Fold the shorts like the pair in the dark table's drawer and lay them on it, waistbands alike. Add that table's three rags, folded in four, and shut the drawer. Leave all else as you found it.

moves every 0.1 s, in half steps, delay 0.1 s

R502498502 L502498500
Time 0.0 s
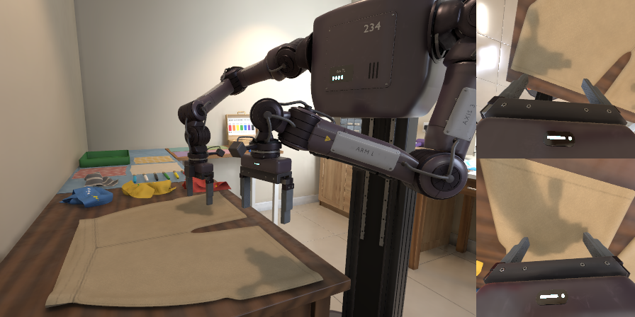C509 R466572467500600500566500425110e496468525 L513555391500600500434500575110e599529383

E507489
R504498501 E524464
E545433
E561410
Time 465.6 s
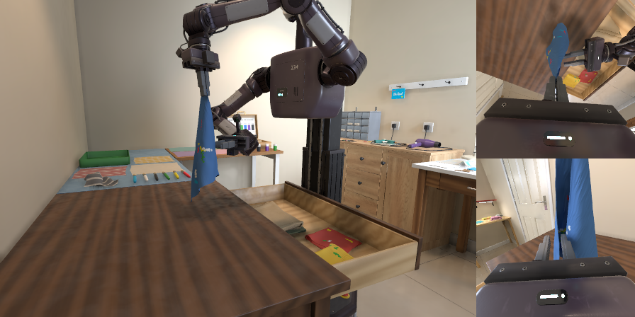C509 R481526461456500410410500544021e473506582 L473486461511599490568500573002e543410476

R495514487
R502518494e502500490
R504524498
R502526501
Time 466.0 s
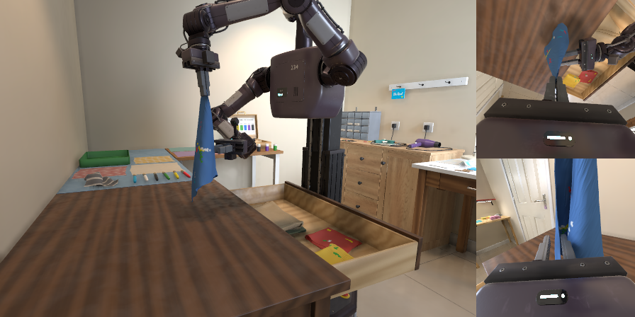C509 R480530458456500410410500544021e473506580 L473486461511599490568500573002e543410476

R503530502 L503500500
R504528501
R503526500
R502526501
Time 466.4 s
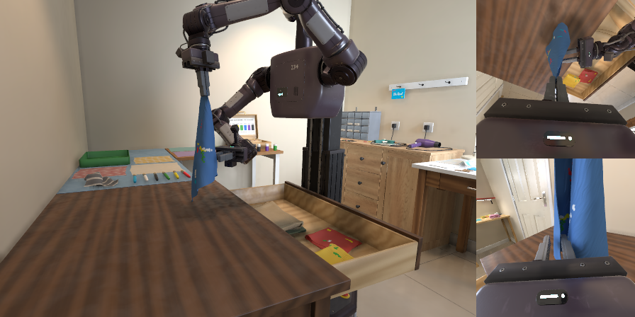C509 R480537458456500410410500544021e476509579 L473486460511599490568500573002e543410476

R503524502
R503522502
R502522501
R503518500
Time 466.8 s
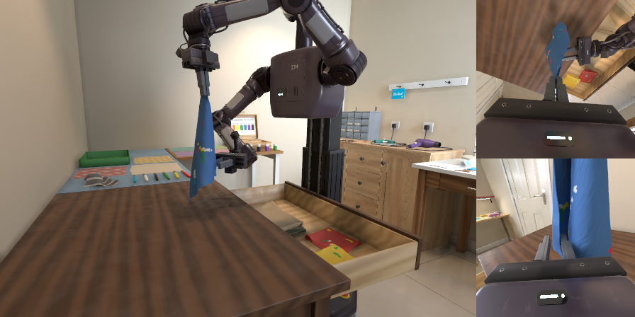C509 R480542458456500410410500544021e478511579 L473486460511599490568500573002e543410476

R502514501
R502510501
hold
hold
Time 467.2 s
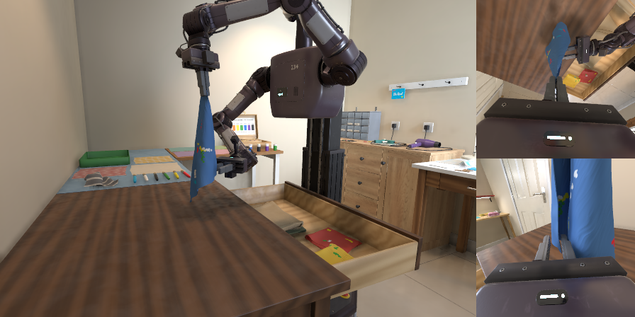C509 R480545458456500410410500544021e479512579 L473486460511599490568500573002e543410476

hold
R503502502
R504504505499500502492
R503506507
R500506507500500500500
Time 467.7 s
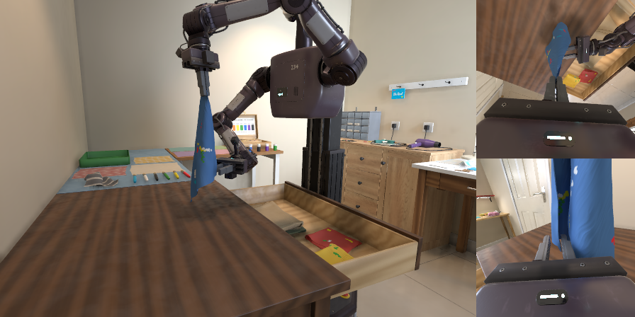C509 R480546459456500410410500544021e479512579 L473486460511599490568500573002e543410476

hold
hold
R503498500500500500494
hold
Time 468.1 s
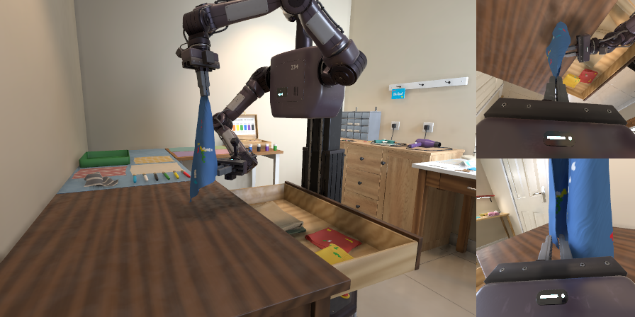C509 R480547460456500410410500544005e479512579 L473486460511599490568500573002e543410476

R502498501500500500495
hold
hold
hold
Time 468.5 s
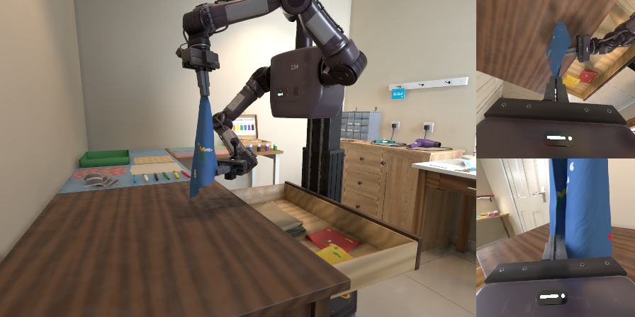C509 R480547460456500410410500544002e479512579 L473486460511599490568500573002e543410476

hold
hold
hold
R505496506503498502500 L507500500500496503500
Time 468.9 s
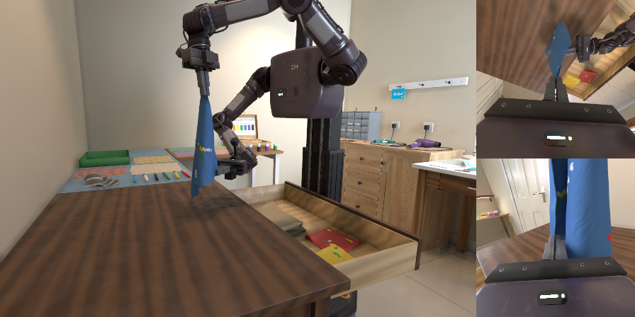C509 R480547460456500410410500544002e479512579 L473486460511599490568500573002e543410476

R505494513506496502500 L511500498504490508500
R505490521508494503500 L515500496506486512500
R510488524511494505500 L516500494509484516500
R510486527512492504500e473468525 L516500494510480517500
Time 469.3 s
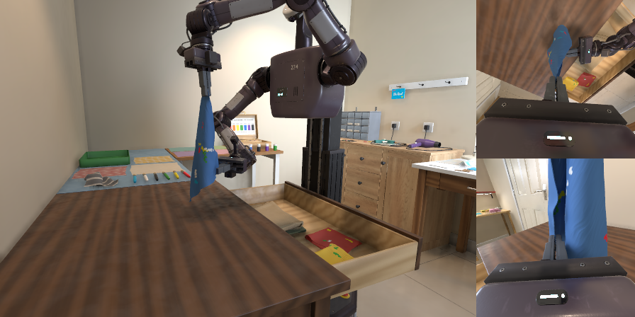C509 R481545463459504409409496541002e475509584 L475487460506600494562502578002e550408465

R508488530514490505500 L519500494512478518500
R505486531514490505500 L518500495511478520500
R505486531514492505500 L517498497511478520500
R505486528513492506500 L516498494511478520500
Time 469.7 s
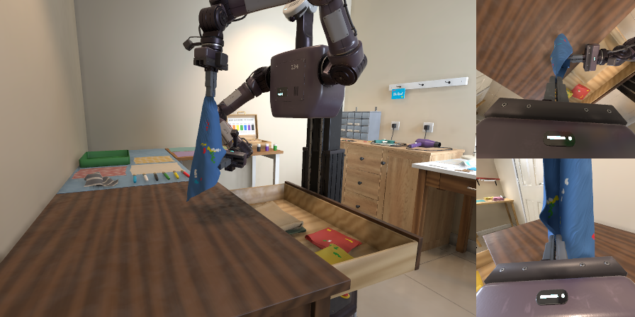C509 R482543470464512407407489534002e470501592 L478487458491600501548503587002e562410449

R503486527513492506500 L516500494511480520500
R499486526514492505500 L515500496511480520500
R497488525514490505500 L515498496512478518500
R496488524514490505500 L516498499513478516500
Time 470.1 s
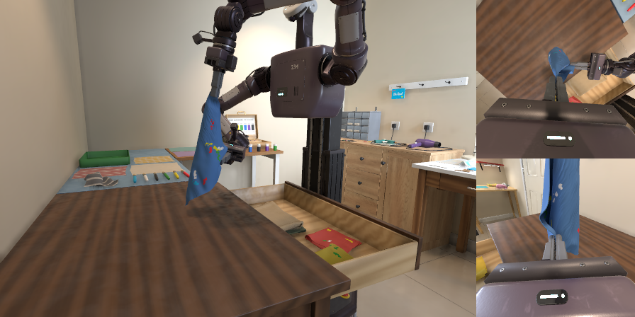C509 R482540476469521407405482527002e466493599 L481487457476597507533501594002e574415438

R494486525514492505500 L516500499516480516500
R493486524514492505500 L515502496519482515500
R494486523514490505500 L517504497520482514500
R494486523514490505500 L517504497520482514500
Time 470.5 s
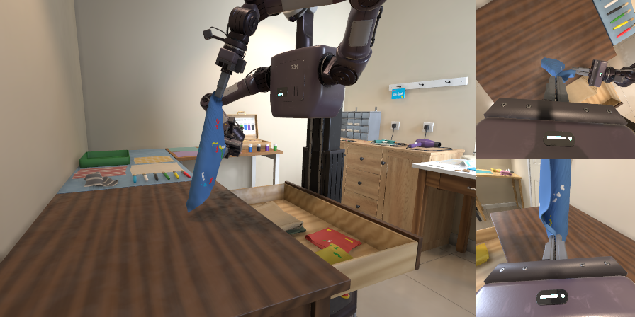C509 R480537481475530408405476519002e464484607 L484487456463592514518492598002e586423430

R494486523514492505500 L514504498519482515500e550534477
R492486521514492505500 L514506498519482515500e550534481
R492486521514490505500 L516506499519482515500
R495486521514490505500 L514508498520482517500
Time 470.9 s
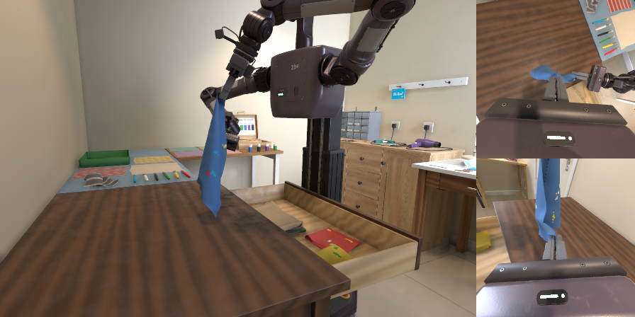C509 R478534486480538410405471509002e464476614 L487489455450584521506479598002e598431425

R495486521514492505500 L513508499521482515500
R493488520514492505500 L513508499520482514500
R493486520514490505500 L513508499520484514500
R493486520514490505500 L513508502522486513500
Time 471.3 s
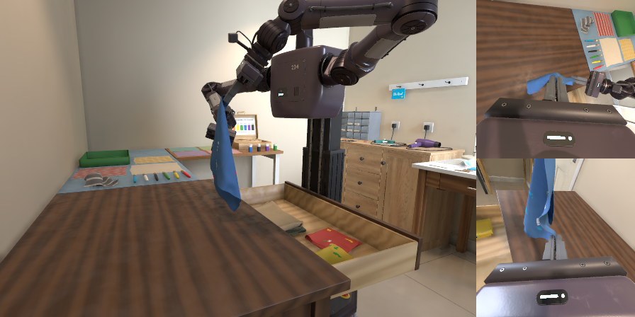C509 R477532490484547413406467500002e465470619 L490491455438574525496465593002e609441423

R493486520514492505500 L513512502526486511500
R493484517514492505500 L513514502526488511500
R491484516514492505500 L513514502525488513500
R490484518514492505500 L513516502525488513500
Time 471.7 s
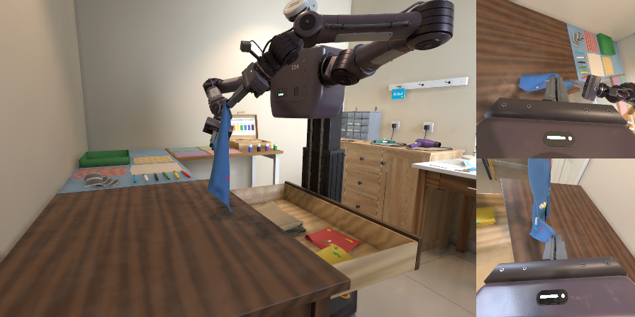C509 R475528494487555418407464490002e466465622 L492494455429562532491447584002e619450424

R492484519514490505500e499470502 L513518502526488511500
R491484516515490506500e496472495 L512516504526490511500
R491484516515492506500 L511516505525490513500
R492486514514492505500 L509516504525488513500
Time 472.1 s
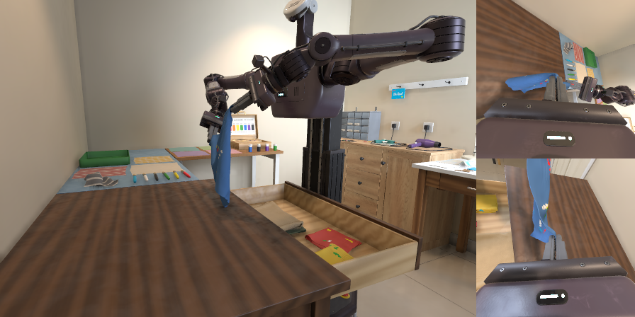C509 R472525497490564424410462480002e466460623 L495498455421549537490430571002e627456426

R494486513514492505500 L509514504525488510500
R494486513512492504500 L509514504527488504500
R496488512510492502500 L508514506527490497500
R496488512510494502500 L507514507526490494500
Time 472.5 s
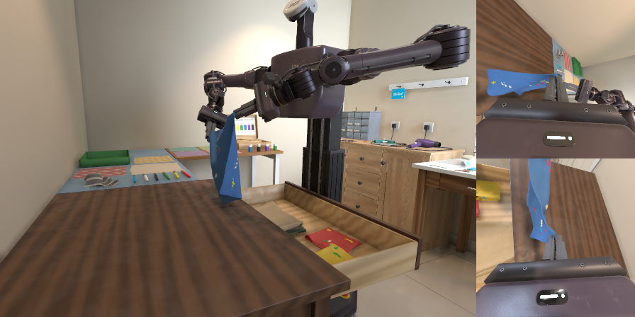C509 R471522500493571430412462471002e466457622 L497502456415537537487417554002e631459428

R495488511509494504500 L508516506527490492500
R495488511509494504500 L509516504529490491500
R495486511509494504500 L509514504526490491500
R496486512509494504500 L508514506526490491500
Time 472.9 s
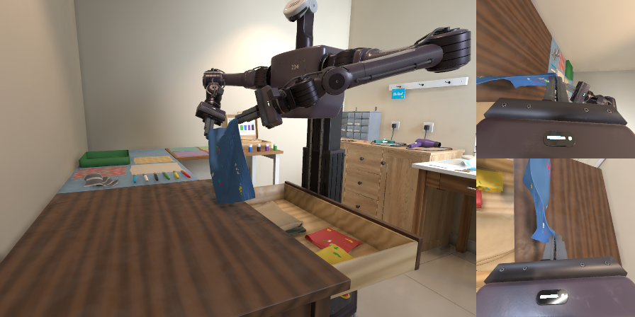C509 R469519503494576436415462463002e465454621 L498506457414534538477408532002e632460429

R498488510510494502500 L507514507529490491500
R496490509510494502500 L507512505529490491500
R497490508509494504500 L507514505526490491500
R499488509509494504500 L505514506526490491500
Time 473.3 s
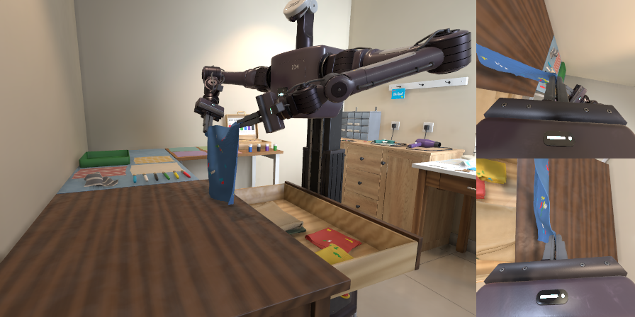C509 R468517505495581441418463456002e464451619 L499509457414532539469405510002e632461429

R499488509509494504500 L507512507527490492500
R499490509508494503500 L505510506526492491500
R499492509508494503500 L505508503519494494500
R498494506506498502500
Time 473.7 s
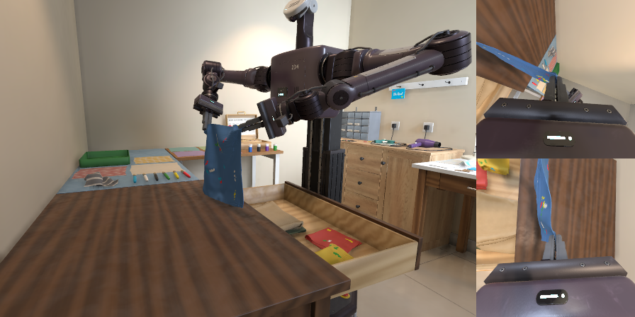C509 R468515506495584446420464451002e464449617 L500511458413531539463407492002e632461429

R500498503 Le497506500
hold
hold
Le496500499
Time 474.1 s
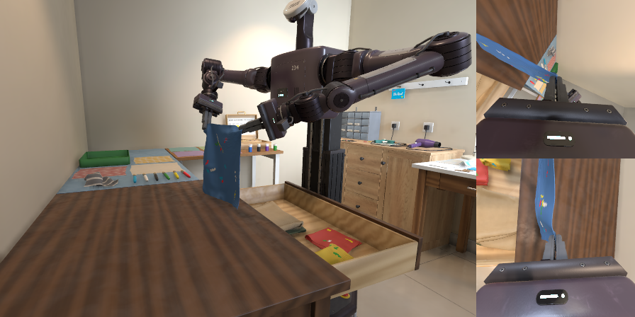C509 R467515506495585448421465450002e464449616 L500512458413530539463408490002e632462429

hold
hold
Le494500498
hold
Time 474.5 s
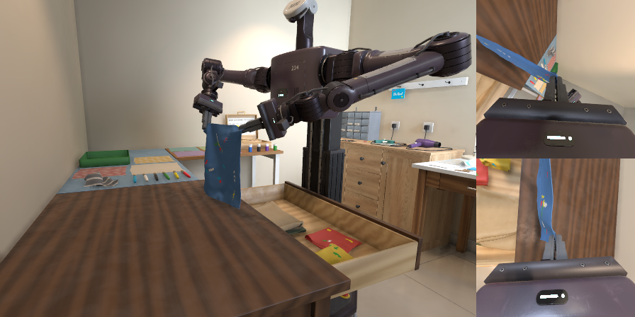C509 R467515506495585448421465450002e464449616 L500512458413530539463408490002e632462429

hold
hold
Le505526503
hold
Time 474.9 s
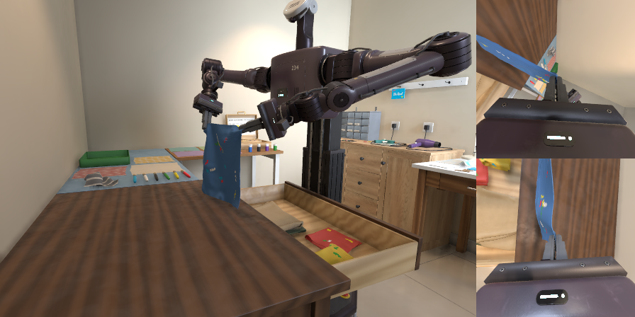C509 R467515506495585448421465450002e464449616 L500512458413530539463408490002e632463429

hold
Re498500496 Le508524506
hold
Le505516506
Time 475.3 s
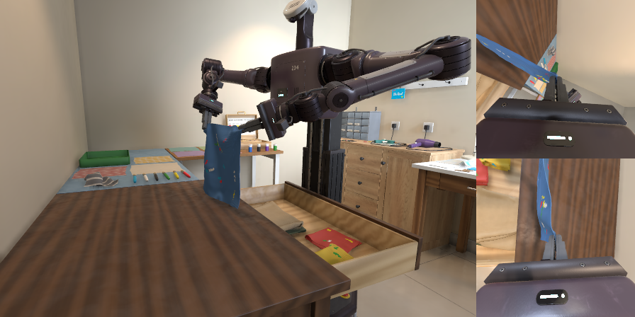C509 R467515506495585448421465450002e464449616 L500512459413530539463408490002e633466430

hold
Le499518504
Le505526506
hold
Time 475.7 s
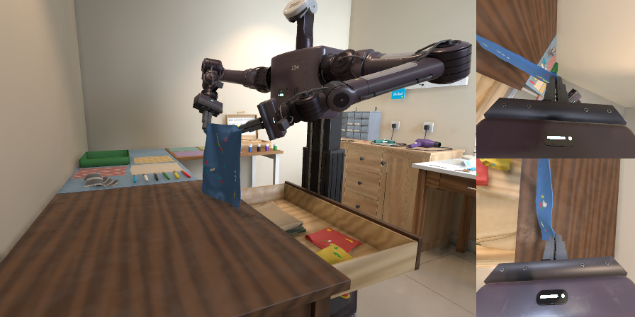C509 R467515506495585448421465450002e464448616 L500512458413530539463408490002e634468431

Le501526506
Le501534508
Le502540511
Le507544515
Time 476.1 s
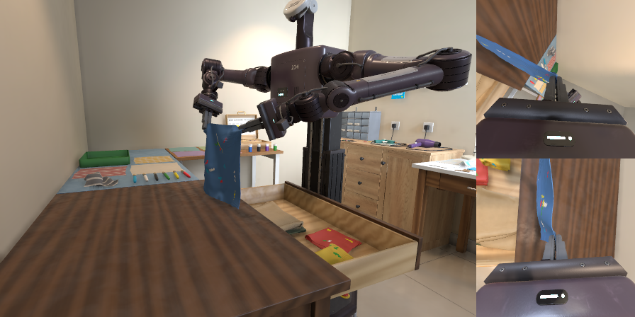C509 R467515506495585448421465450002e464448616 L500512458413530539463408490002e636474432

Le506554519
Le501562523
Le499568526
Le494570530
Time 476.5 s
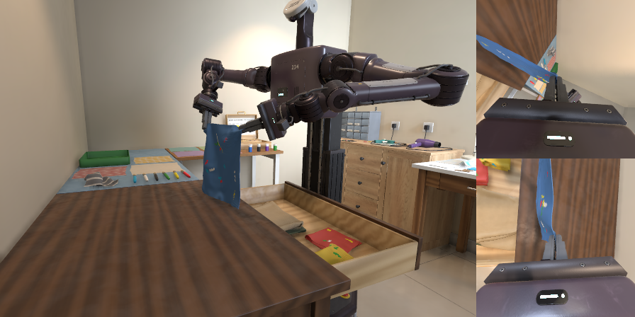C509 R467515506495585448421465450002e464448616 L500512458413530539463408490002e637486437

Le488570531
R500498503500498500500 L502500504504498498500e487560530
R500496503503496502500 L502504504512496496500e491540520
R499492504506496502500 L504506505519494494500
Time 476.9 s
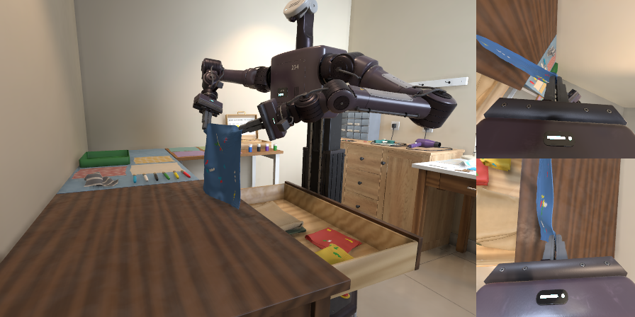C509 R467515506495585448421465450002e463448616 L500512458413530539463408487002e635499444

R501494506506496502500 L502506504516494494500
R502496504506496502500 L502504504512496496500
hold
hold
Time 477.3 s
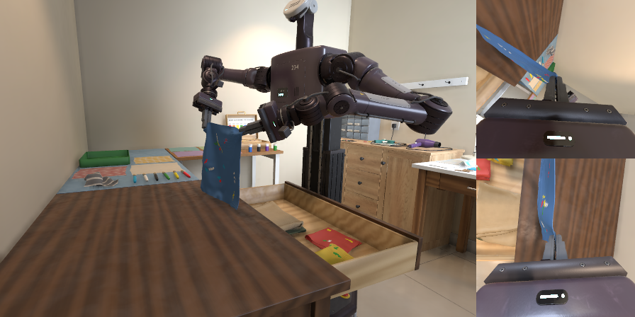C509 R467514507496587452423466446002e463447614 L501514459413529539460412476002e636500445

hold
hold
L500498503
L499496504
R500500503
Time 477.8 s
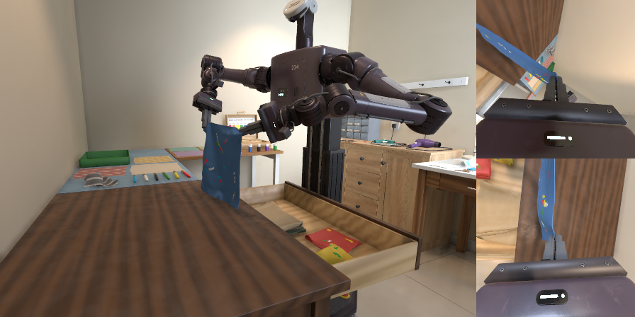C509 R467514507495587452423466446002e463447614 L500514459413529539460412476002e635500445

hold
hold
hold
hold
hold
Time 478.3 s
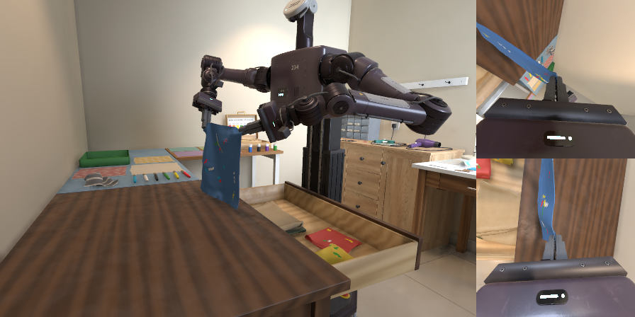C509 R467514507496587452423466446002e463447614 L500513459413529539460412476002e635501445

hold
B499502499
B495512495
B489526488
R509496497499500502500 B486535483
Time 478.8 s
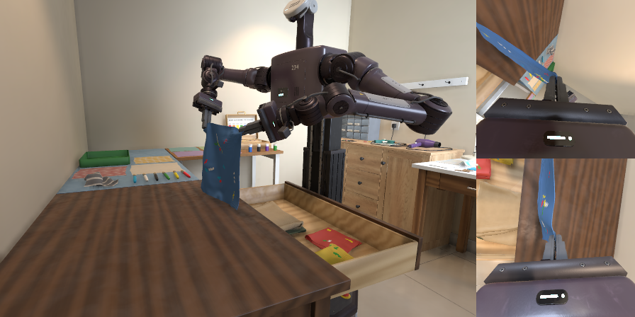C509 R468515507496587451422466447002e469447613 L501513459413530540459412476002e638500441

B486535484
R507496497 B489526489
B495512495
B500507497
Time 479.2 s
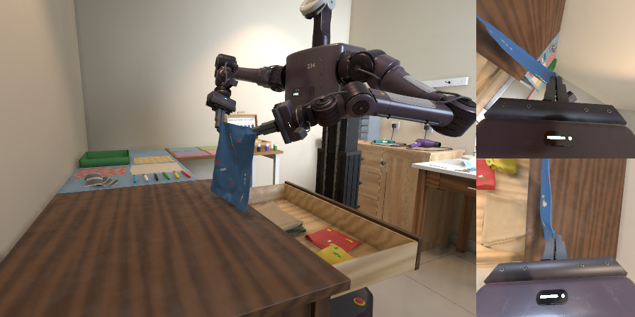C509 R482513501492587452421465450002e482447610 L513513452415528544459412477002e645501432

B502515493
B502528487
B502540484
B502550482
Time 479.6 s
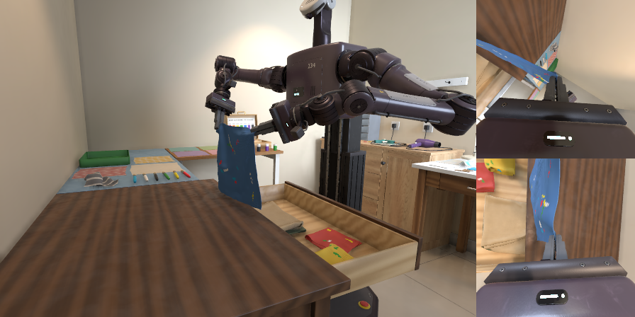C509 R481514500492587451419466453002e489447604 L511513450416530546457412480002e646500420

B502555479
R499500502 B502557477
B503557477
B503554478
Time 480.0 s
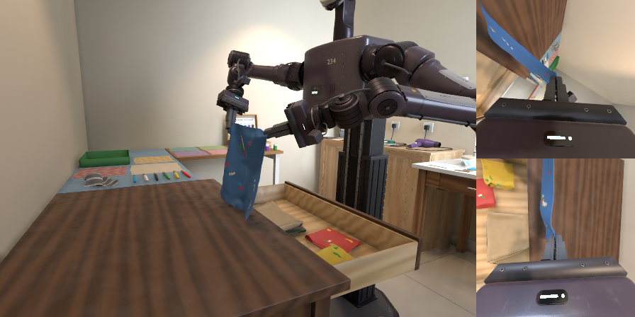C509 R493514484488587453416466458002e506447589 L519513432419529552457412482002e650501395

B502549480
B502542483
B501533487
B501522491
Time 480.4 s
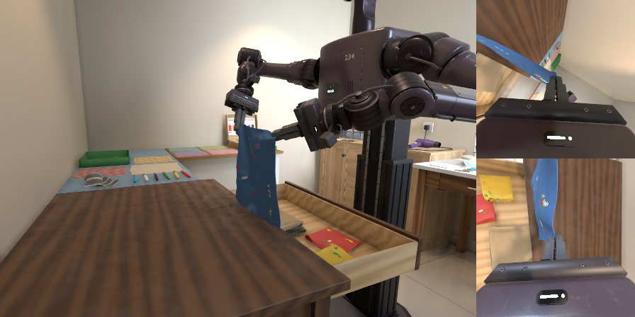C509 R500514471485587453414466463002e519447577 L522513417422529556456412484002e651501375

B500510495
hold
hold
hold
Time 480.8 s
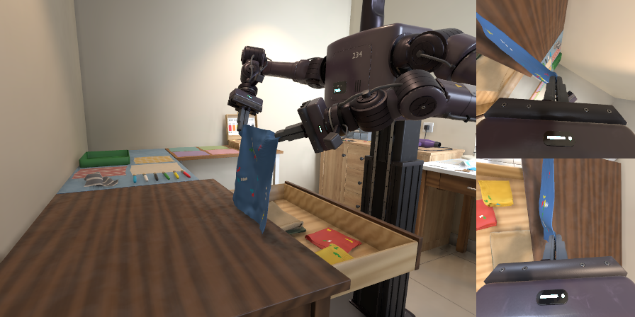C509 R501514470485587453413466464002e520447576 L522513416423529557455412485002e651501373

hold
hold
hold
hold
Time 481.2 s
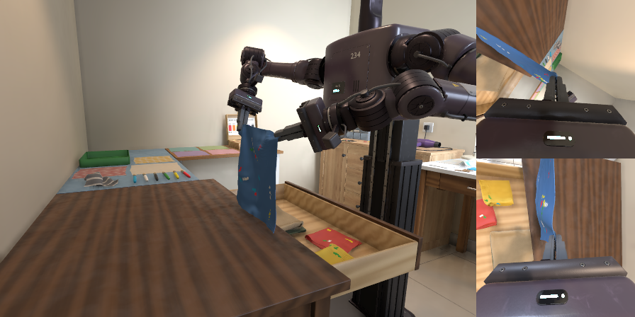C509 R501514469485587453413466464002e520447575 L523513416423529557456412485002e651501373

hold
hold
hold
hold
